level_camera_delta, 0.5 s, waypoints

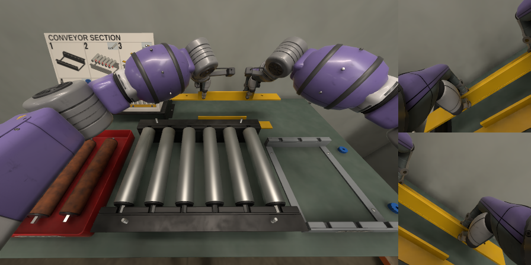R 200 295 492, 0 99 14, -1 -14 99, 0, tips 15 36 124, 24 50 126, 6 50 125, -10 42 56. L 19 295 491, 0 99 15, 1 15 -99, 0, tips 15 -37 123, 24 -51 126, 6 -52 125, -10 -41 57. Base. Head 0 47. Camera 448, 0 73 68, 100 0 0

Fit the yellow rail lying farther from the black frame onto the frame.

R430500390500499500500t510552461i489469481m497475482r500500500 L430500390500500501500t509450463i491530482m497526481r500499499 B500500500 E501497
